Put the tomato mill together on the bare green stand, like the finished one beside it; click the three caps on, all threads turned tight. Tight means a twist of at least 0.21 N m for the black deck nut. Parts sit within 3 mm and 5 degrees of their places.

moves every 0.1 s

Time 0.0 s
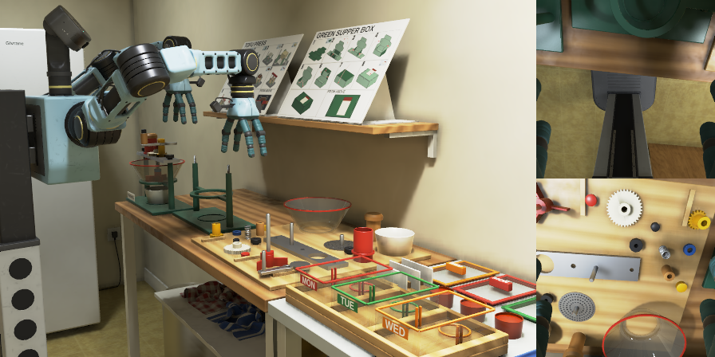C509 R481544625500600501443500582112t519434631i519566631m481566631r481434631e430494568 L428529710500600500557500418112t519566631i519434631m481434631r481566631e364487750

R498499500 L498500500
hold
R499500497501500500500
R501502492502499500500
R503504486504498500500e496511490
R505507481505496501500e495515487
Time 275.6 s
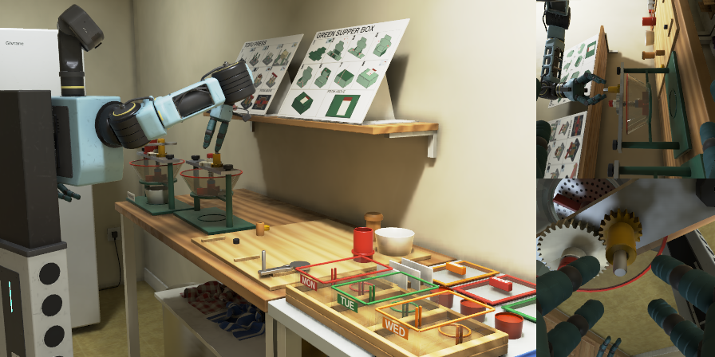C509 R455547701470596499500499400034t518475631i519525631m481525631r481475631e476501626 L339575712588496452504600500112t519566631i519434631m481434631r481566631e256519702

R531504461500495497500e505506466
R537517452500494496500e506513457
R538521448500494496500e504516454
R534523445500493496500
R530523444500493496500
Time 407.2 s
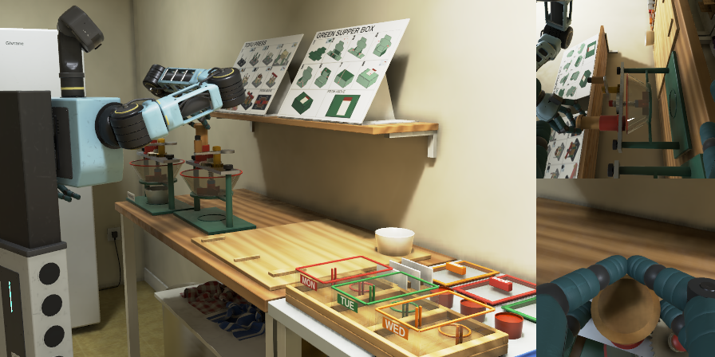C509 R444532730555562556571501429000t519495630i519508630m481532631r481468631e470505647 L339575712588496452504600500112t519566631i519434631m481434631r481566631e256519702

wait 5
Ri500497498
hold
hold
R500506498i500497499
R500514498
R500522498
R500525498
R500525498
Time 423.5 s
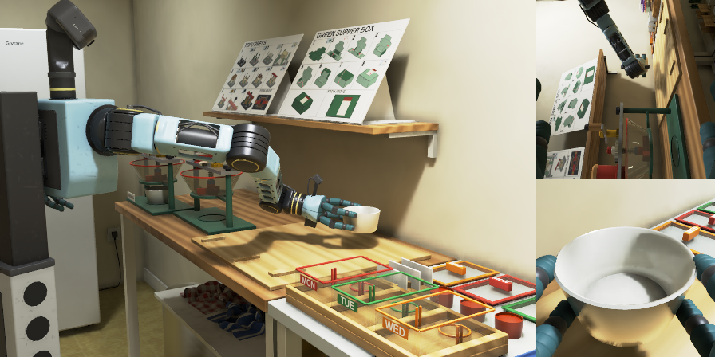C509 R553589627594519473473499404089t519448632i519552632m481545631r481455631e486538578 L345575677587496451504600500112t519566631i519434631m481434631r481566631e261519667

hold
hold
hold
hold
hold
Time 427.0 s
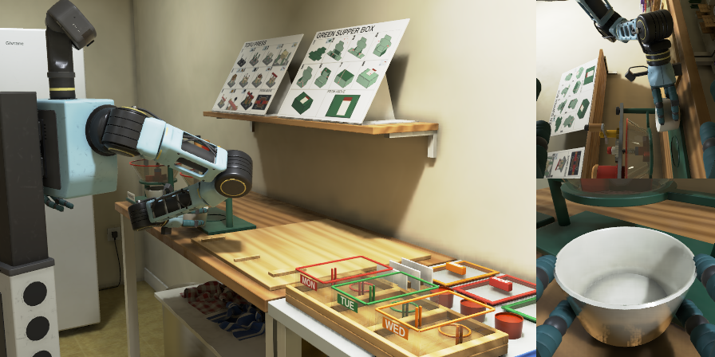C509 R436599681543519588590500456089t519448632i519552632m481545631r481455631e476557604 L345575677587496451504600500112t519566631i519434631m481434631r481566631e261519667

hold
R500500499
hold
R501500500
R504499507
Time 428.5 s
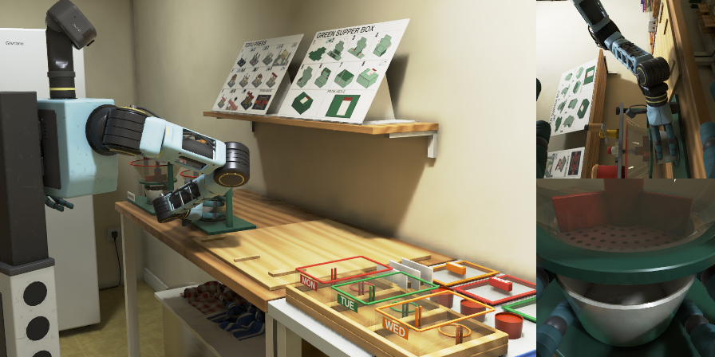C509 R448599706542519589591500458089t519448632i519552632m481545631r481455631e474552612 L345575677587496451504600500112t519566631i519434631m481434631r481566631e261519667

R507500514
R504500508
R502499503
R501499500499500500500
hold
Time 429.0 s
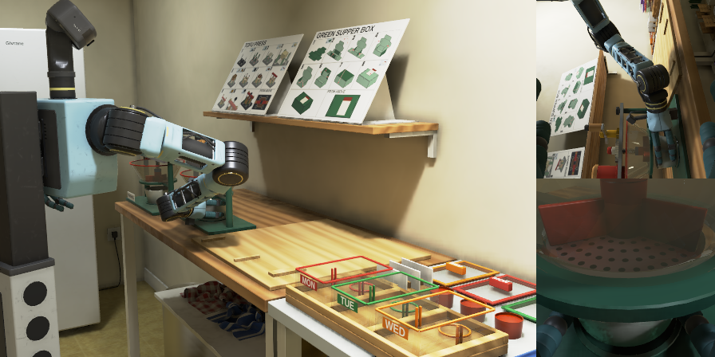C509 R449600710542520589591500458089t519448632i519552632m481545631r481455631e473551613 L345575677587496451504600500112t519566631i519434631m481434631r481566631e261519667

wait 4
R500499497
hold
hold
R501500498
hold
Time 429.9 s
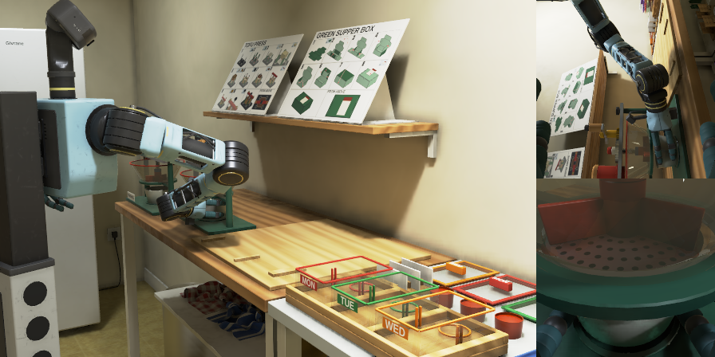C509 R449600709542520589591500458089t519448632i519552632m481545631r481455631e474551613 L345575677587496451504600500112t519566631i519434631m481434631r481566631e262519667

hold
hold
R499500499501500500500
R498502499
R498503499
R499504499t500516501i500474500m500473497r500527497
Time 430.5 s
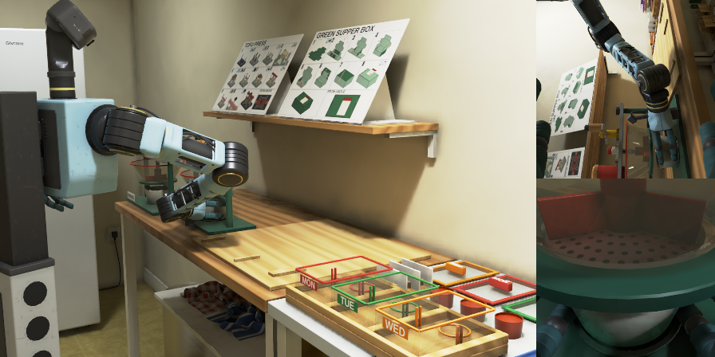C509 R449601709542520589591500458089t519448632i519552632m481545631r481455631e473552613 L345575677587496451504600500112t519566631i519434631m481434631r481566631e262519667

R500502499t500505501i500491501m500491500r500509500
Rt500499500i500501500m500501500r500499500
Rt500497500i500503500m500503500r500497500
Rt500495500i500505500m500505500r500495500
Rt500488500i500511500m500521499r500479499
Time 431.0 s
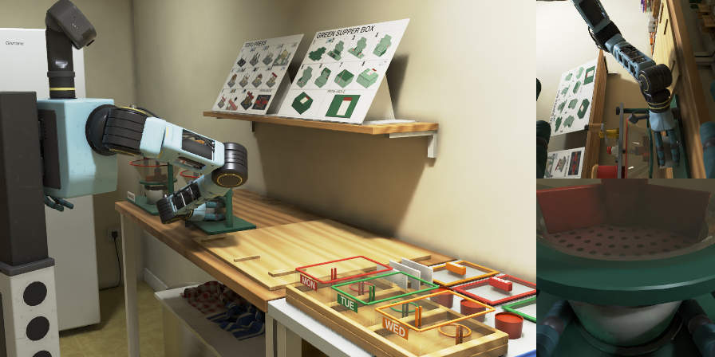C509 R449601709542519589591500458099t519442631i519557632m481550631r481451631e473552613 L345575677587496451504600500112t519566631i519434631m481434631r481566631e261519667

Rm500519500r500481500
Rt500494499i500507499m500513499r500487499
hold
hold
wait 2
R497497491
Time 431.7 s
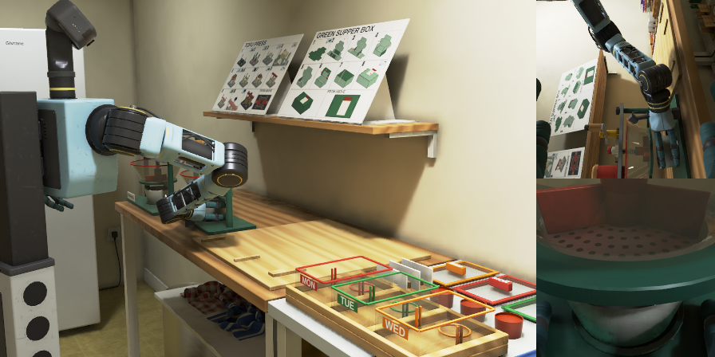C509 R449601709542519589591500458112t519434631i519566631m481566631r481434631e473552613 L345575677587496451504600500112t519566631i519434631m481434631r481566631e261519667

R493495483
R489493475
R486491470
R485491468
R485491467
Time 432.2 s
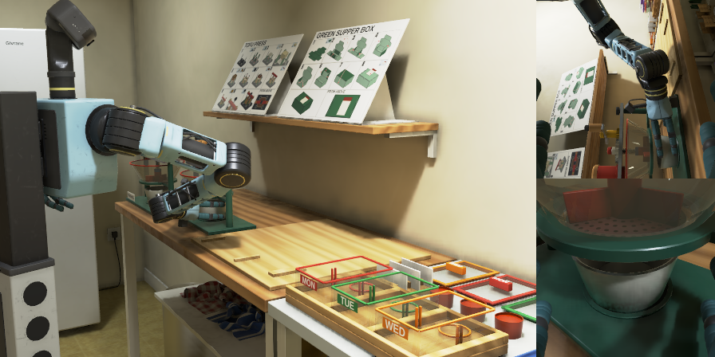C509 R444599700541520589591500458112t519434631i519566631m481566631r481434631e475552609 L345575676587496451504600500112t519566631i519434631m481434631r481566631e261519667

R485491466
R484491464e504500491
R483491462
R482492462
R484493466
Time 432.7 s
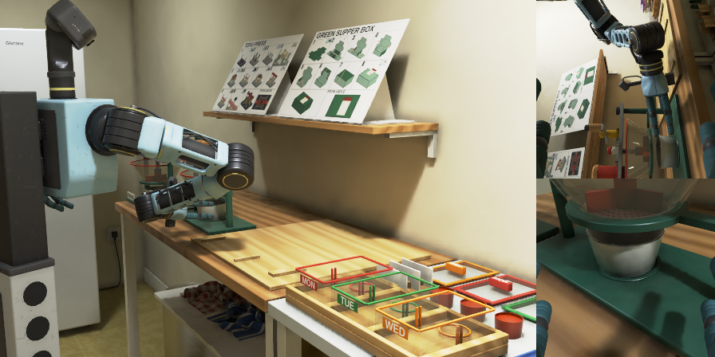C509 R437595684541520589591500458112t519434631i519566631m481566631r481434631e477552605 L345575677587496451504600500112t519566631i519434631m481434631r481566631e261519667

R487495472
R492497482
hold
R499499497
hold
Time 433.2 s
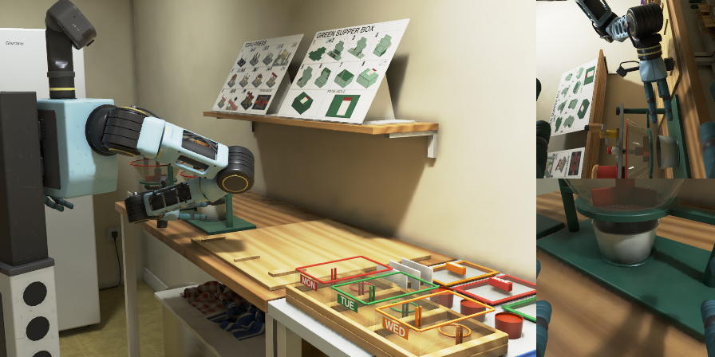C509 R434594677542519589591500458112t519434631i519566631m481566631r481434631e477554603 L345575676587496451504600500112t519566631i519434631m481434631r481566631e262519667

hold
hold
hold
hold
hold
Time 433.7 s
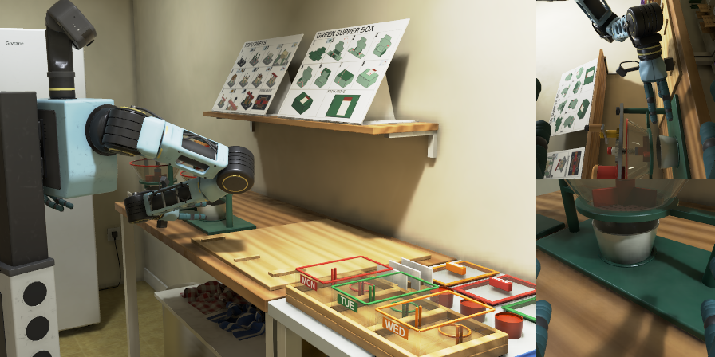C509 R434594677542519589591500458112t519434631i519566631m481566631r481434631e477554603 L345575676587496451504600500112t519566631i519434631m481434631r481566631e261519667

hold
hold
hold
hold
hold
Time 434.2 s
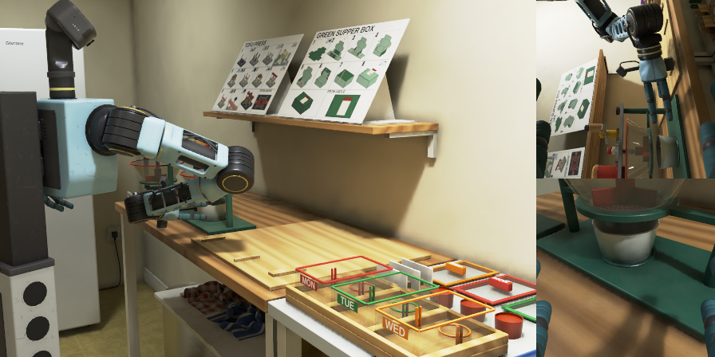C509 R434594677542519589591500458112t519434631i519566631m481566631r481434631e477554603 L345575676587496451504600500112t519566631i519434631m481434631r481566631e261519667

done
